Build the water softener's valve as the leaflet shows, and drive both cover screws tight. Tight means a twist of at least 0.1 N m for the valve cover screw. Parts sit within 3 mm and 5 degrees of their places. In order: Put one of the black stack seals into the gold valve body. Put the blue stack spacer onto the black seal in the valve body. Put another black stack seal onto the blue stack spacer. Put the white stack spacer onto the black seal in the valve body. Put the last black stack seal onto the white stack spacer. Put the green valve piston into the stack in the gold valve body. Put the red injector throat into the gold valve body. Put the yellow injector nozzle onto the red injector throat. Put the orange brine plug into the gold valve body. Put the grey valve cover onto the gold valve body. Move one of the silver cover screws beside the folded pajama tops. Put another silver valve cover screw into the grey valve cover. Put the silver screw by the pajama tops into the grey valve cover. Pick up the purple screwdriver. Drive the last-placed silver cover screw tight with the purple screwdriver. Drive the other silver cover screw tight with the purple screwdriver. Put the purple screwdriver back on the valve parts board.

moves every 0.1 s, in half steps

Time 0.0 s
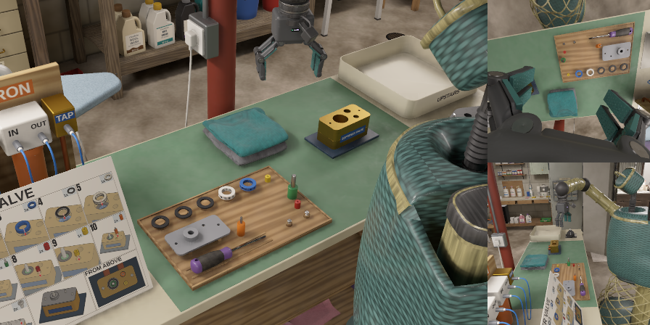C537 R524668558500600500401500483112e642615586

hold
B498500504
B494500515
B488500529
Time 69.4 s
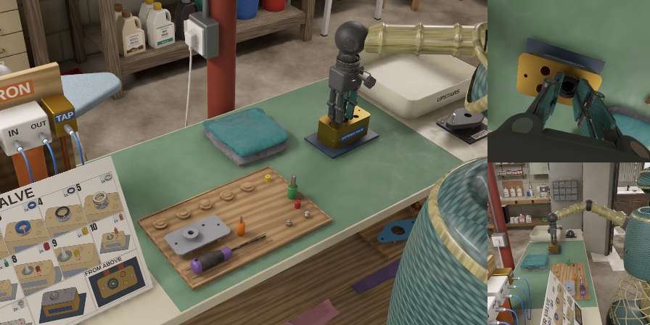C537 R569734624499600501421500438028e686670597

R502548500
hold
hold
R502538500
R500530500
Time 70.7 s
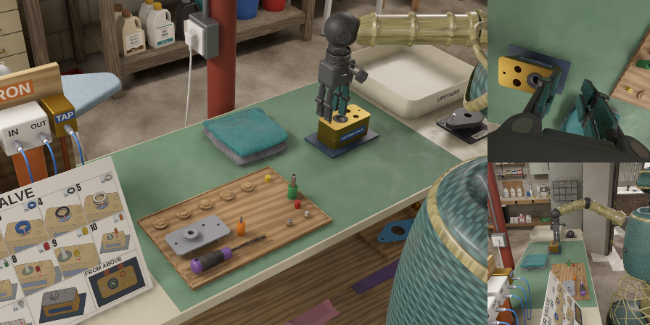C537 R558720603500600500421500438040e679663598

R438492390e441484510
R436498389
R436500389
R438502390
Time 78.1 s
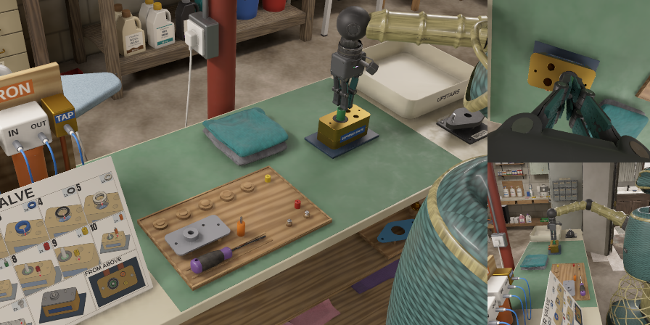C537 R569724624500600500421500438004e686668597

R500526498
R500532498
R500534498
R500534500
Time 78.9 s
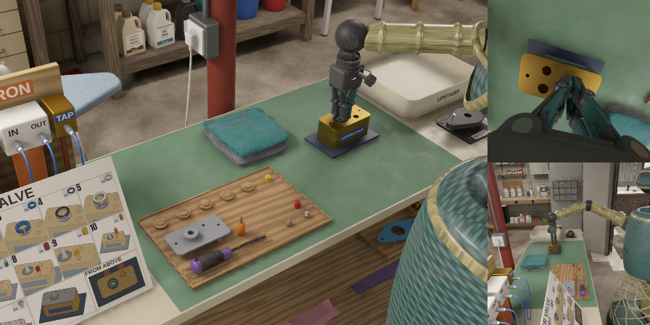C537 R569733624500600500421500438004e686670597

hold
R500516500
R500518500
R500520500
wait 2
R500524500
R500526500
hold
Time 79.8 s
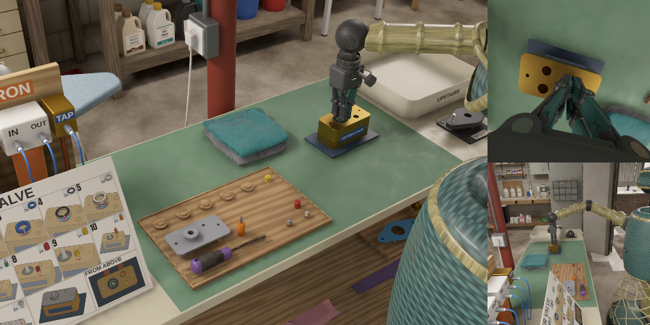C537 R569733624499600500421500438004e686670597

hold
R500530500
R500534500
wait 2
R500516500e500512502
R500502500498500498510
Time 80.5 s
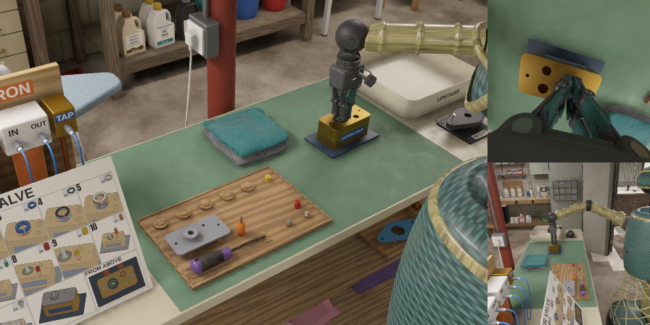C537 R569733624499600500421500438004e686671597

R500500500498500500509
R500500498500500500500
hold
R498496498
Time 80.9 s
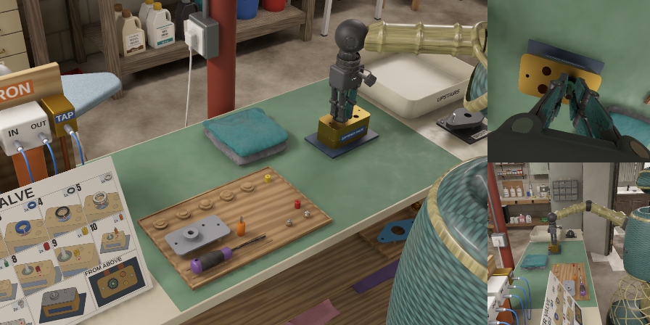C537 R569733624500600500421500438015e686671598

R498492500
R500484500500500500525
R498466496
R495448491
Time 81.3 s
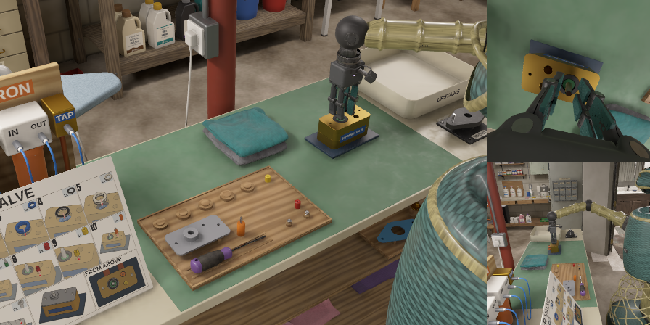C537 R569729624500600500421500438039e686670597

R488432477
R478428460
R464440432
R451460409
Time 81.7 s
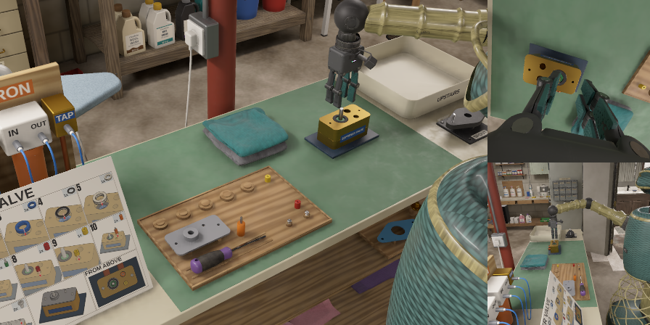C537 R565716616500600500421500438040e684663597

R442480390500500500500e455482508
R437494379
R436500377
R434500375
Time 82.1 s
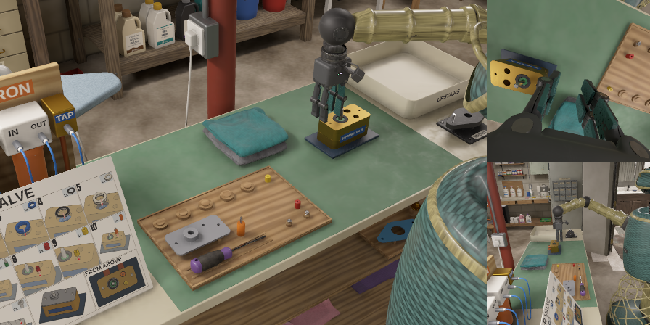C537 R553713591500600501421500438040e672658598

R434500373
R436504375
R439516384e413482504
R446532394498500502500e417496504
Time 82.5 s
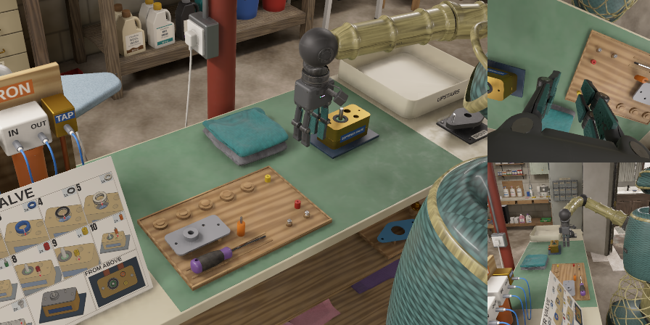C537 R540714565501600501421501438040e654652599

R458556418e429510505
R470580441e441524508
R481592466e459536510
R490592481e475540512
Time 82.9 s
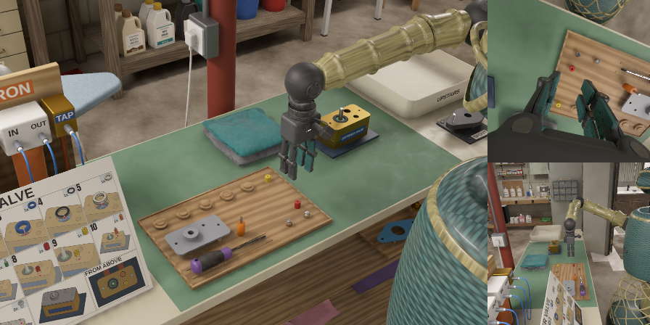C537 R533730551501600500421501438040e641656600

R497574492e483536508
R498552498
R500532500
R500516500
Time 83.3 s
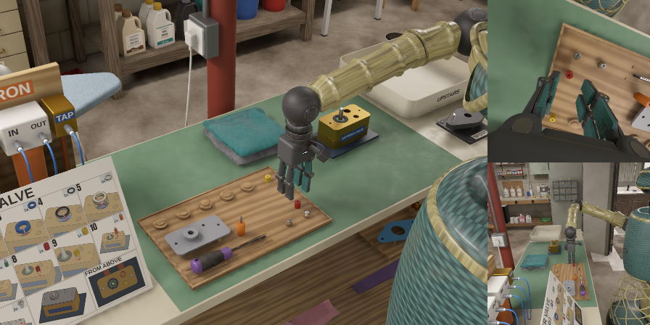C537 R532742550500600500421500438040e638661601

R500506500
hold
hold
R502508500500500500487
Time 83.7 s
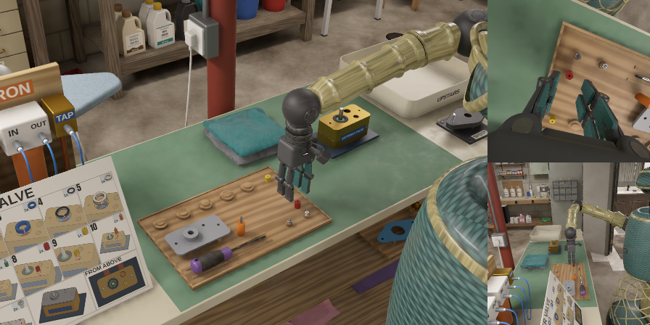C537 R532743551500600500421500438040e639662602

R504516500
R504522500
R504526502
R502522502
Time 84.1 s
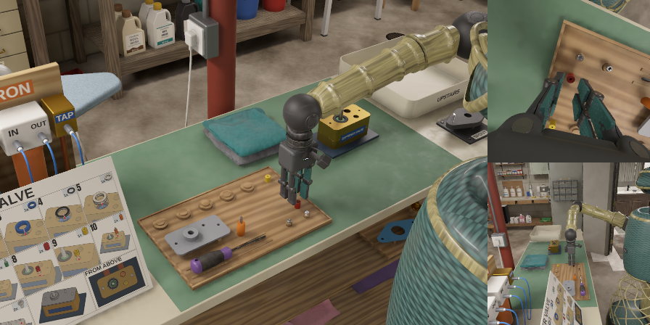C537 R533747551500600500421500438027e639664602

R500514500
R500506498
hold
hold
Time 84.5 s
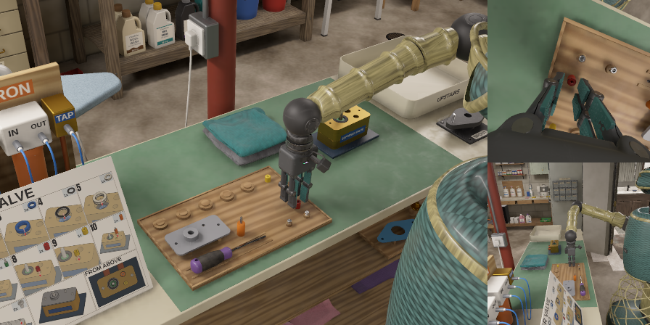C537 R533749551500600500421500438027e638665602

R498500500500500500484
hold
hold
hold
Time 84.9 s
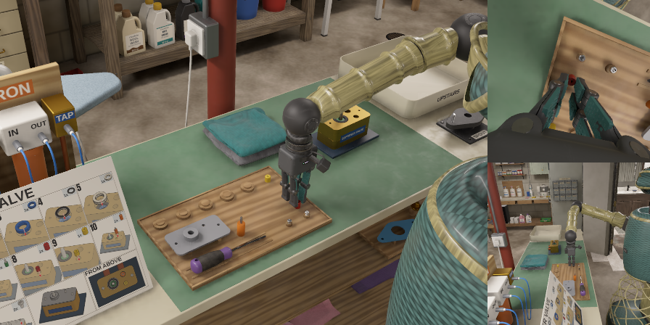C537 R533749551500600500421500438014e638665602

R500498500
R500490500
R500478498
R500466498
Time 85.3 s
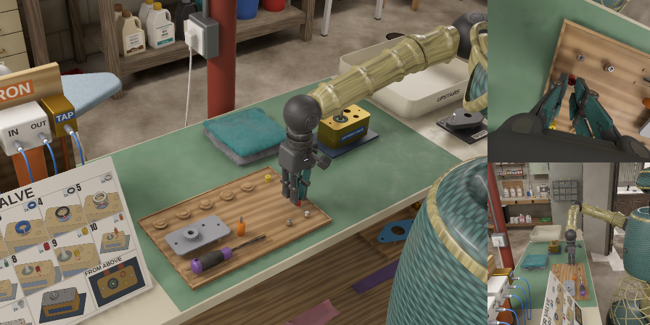C537 R533747551500600500421500438014e639663602

R500458500
R500464500
R500474500
R500486500
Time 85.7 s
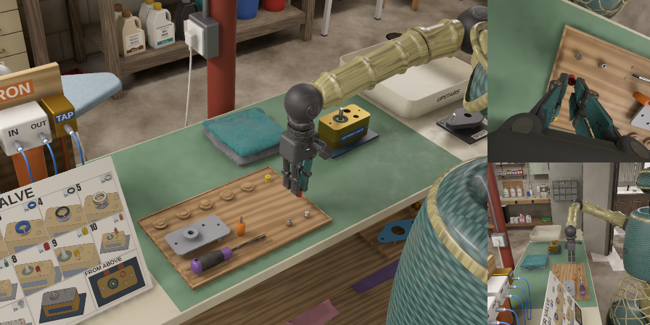C537 R533739551500600500421500438014e640660601

hold
hold
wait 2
R498494500
R500486500e504500500
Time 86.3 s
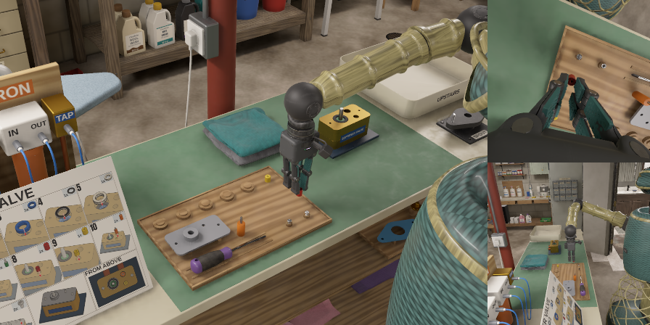C537 R533739551500600500421500438014e640659601

R502468502e510494499
R505452509
R514436523500502500500
R522430540500504500500
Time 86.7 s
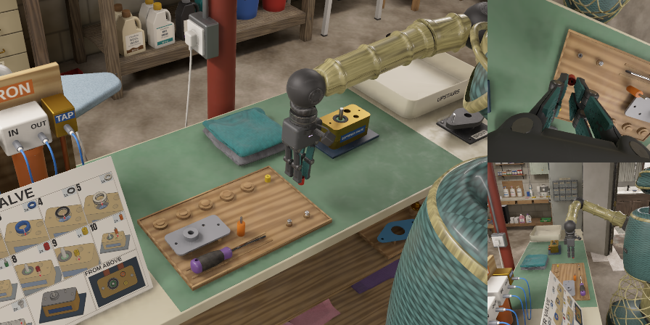C537 R535729553500600500421500439014e644656600

R538438564500508500500
R548452583500512498500
R559472598500514498500
R564486607502514498500e589524497
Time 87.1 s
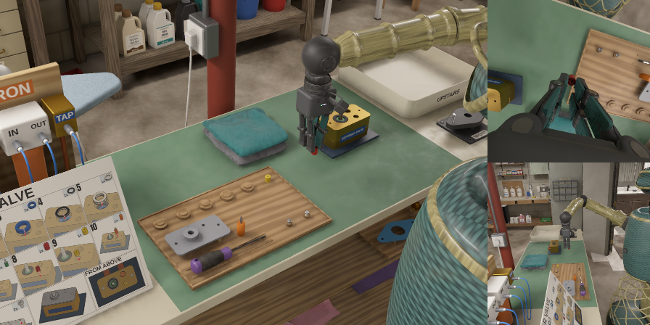C537 R543719567500600499417499444014e661655599

R566496611502514500500
R565500613502514498500
R565500613502514498500
R566500611502514498500
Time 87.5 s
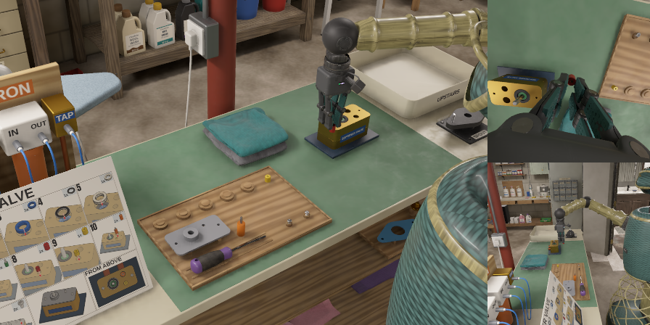C537 R558718594500600500411500454014e678660598

R568502611500516498500
R566504611500516500500e551526489
R560510604502514500500e543524490
R555520594502512498500e533522493
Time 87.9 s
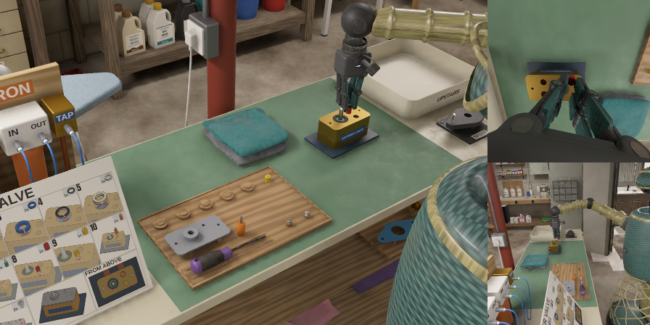C537 R572719618499600499407499464014e690665595

R545532575502510498500e522522496
R531542553502508498500
R519542534
R508536517
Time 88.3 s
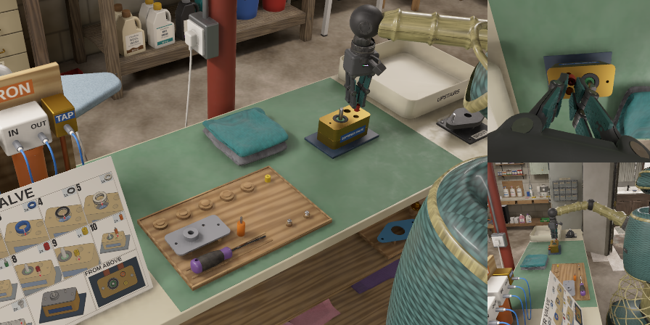C537 R579726630500600499405500469014e694669595

R502526504
R500514500
hold
hold
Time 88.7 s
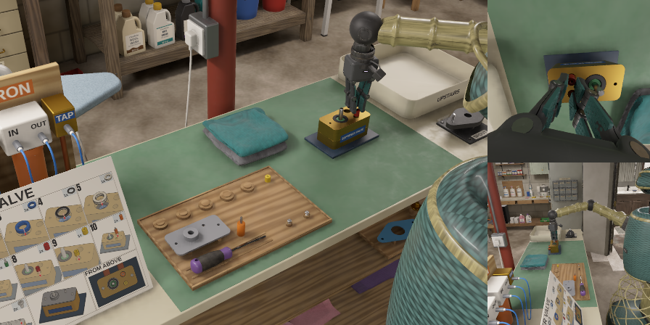C537 R580731631500600500405500469014e694671595

hold
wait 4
R498502500
R498504500
R498506500
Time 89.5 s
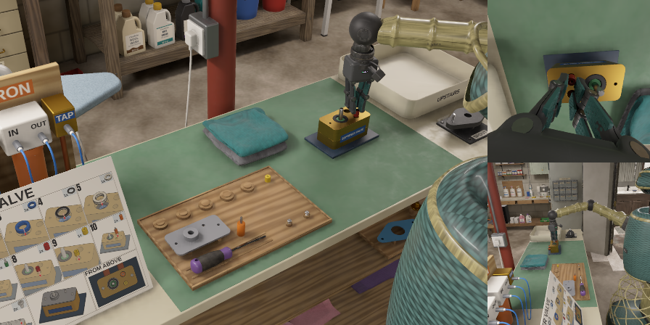C537 R579731632500600500405500469014e694671595

R500508498
R500510498
R500512498
R498510500
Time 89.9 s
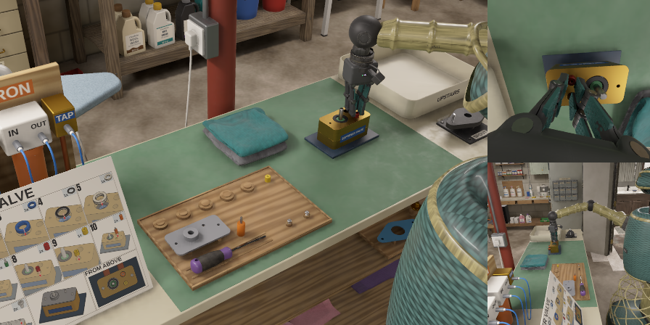C537 R580734632500600500405500469014e694671595

R498508500
R500504498
R500502498
hold
hold
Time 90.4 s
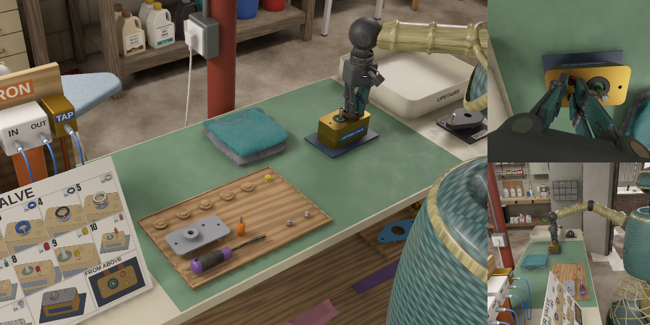C537 R580735632500600500405500469014e694672595

R498498498500500500510
hold
hold
hold
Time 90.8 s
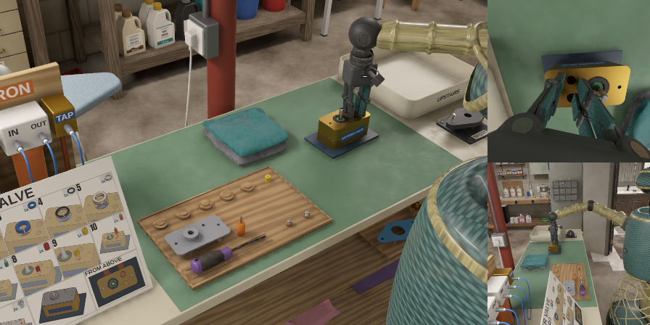C537 R579735631500600500405500469024e694672595

R500496500
R500490500
R498478498500500500516
R493460493
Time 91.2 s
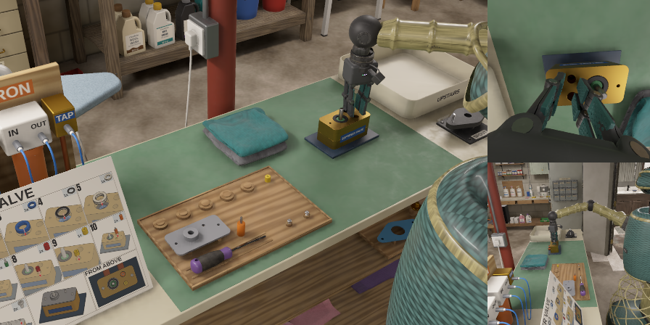C537 R579733632500600500405500469025e694671595

R481444484500498500500
R468434473502496500500
R448440457500492500500
R429454441500488500500e448476513
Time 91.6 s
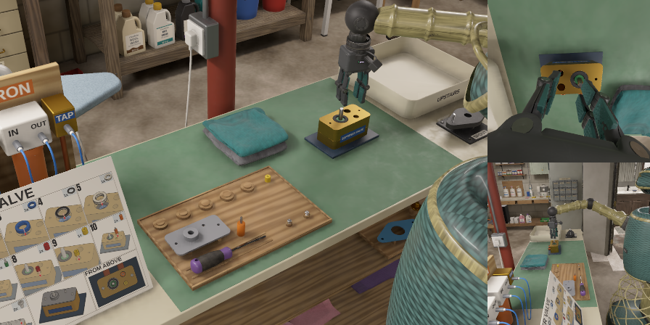C537 R575721627500600500405500467040e689665595

R411474427500486500500
R401490418500484500500
R398496414500484500500
R396498411500484500500
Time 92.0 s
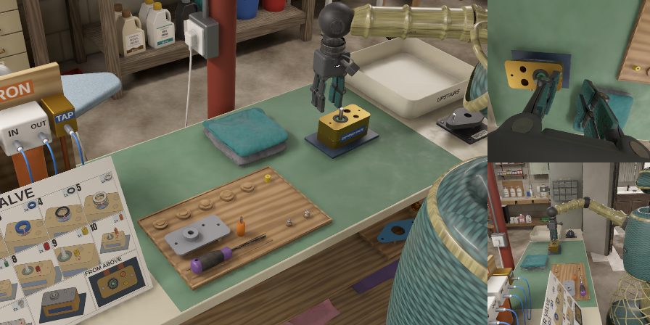C537 R553717609500600500410500456040e673660599

R396498413498484502500e402484513
R398500414498484502500e403486509
R401510418500484502500e401488504
R405520420500484500500e401494502
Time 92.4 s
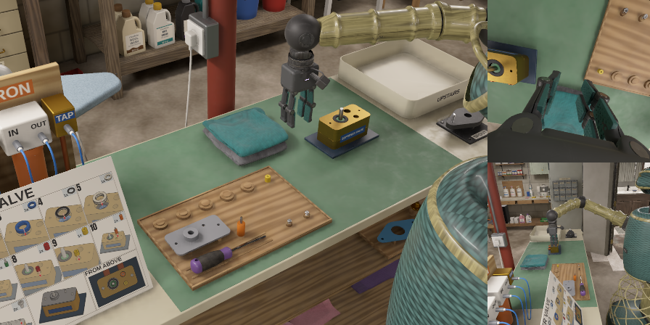C537 R532717591500600500416500446040e651656600

R416540430500486500500e409508503
R433562443500490502500
R454578459498494502500
R474584477498496502500
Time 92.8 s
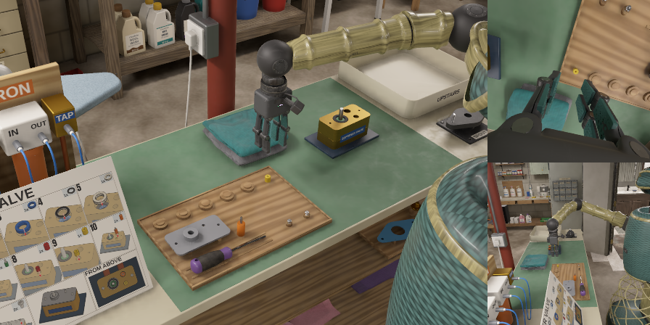C537 R517729578501600500421501439040e634659600

R487576489
R496560496
R500538500
R500522500
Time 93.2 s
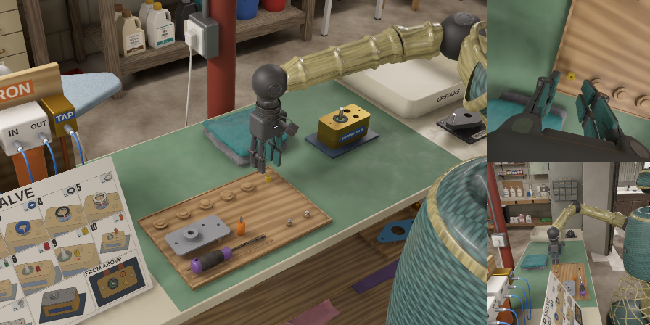C537 R515742576500600500421500438040e631664602

R500510500
hold
hold
hold
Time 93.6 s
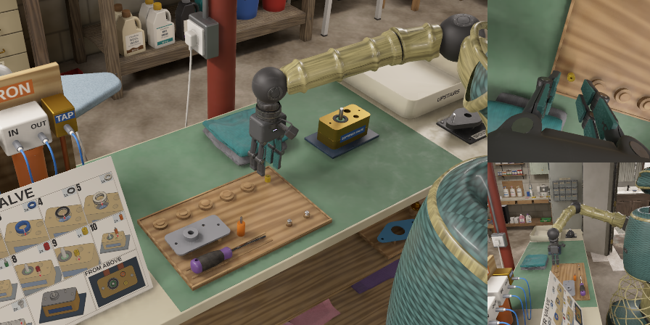C537 R515744577500600500421500438040e631665602

R500506500500500500487
R498514500
R498522500
R498526500
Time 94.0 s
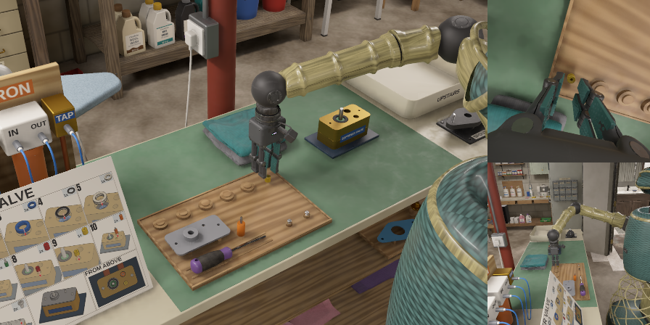C537 R515747577500600499421500438027e631666602

R498522500
R498514500
R500506500
hold
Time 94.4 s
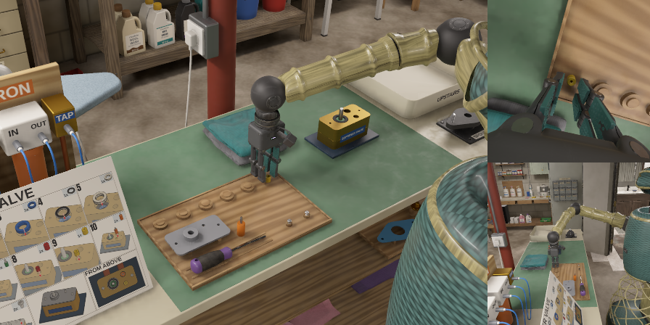C537 R515750577500600500421500438027e630668602

R500500500500500500484
hold
hold
hold
R500498498
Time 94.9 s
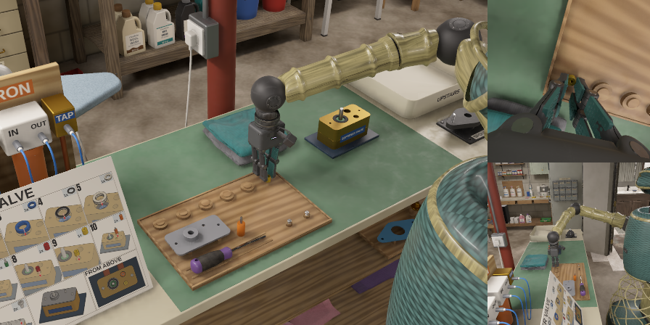C537 R515750577500600500421500438014e630668602

R500490500502500500496
R500478500
R500466500500500500500
R500458500e508490499
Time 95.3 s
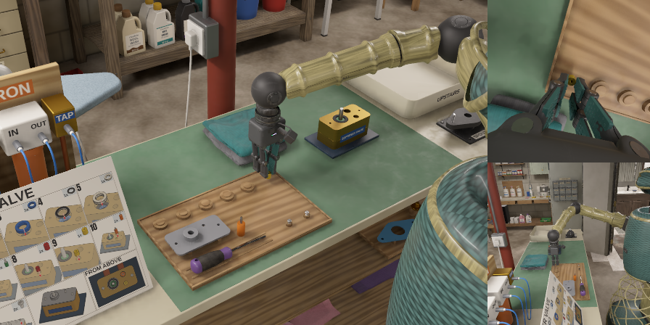C537 R515746577500600500421500438014e630666602

R500462500e504492498
R500474500e502490498
R498486498
hold
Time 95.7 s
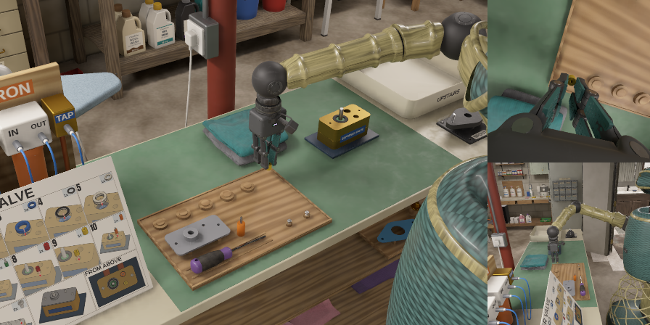C537 R515740577500600500421500438014e631664601

hold
hold
R500500500
hold
hold
R500500500
hold
R500500500
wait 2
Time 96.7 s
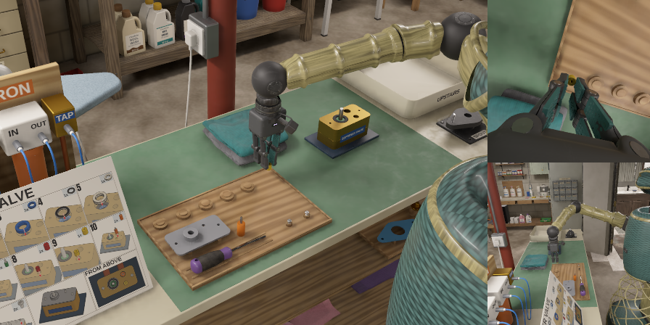C537 R515740577500600500421500438014e631664601

R500494500
R500484500
R504466502
R511450507
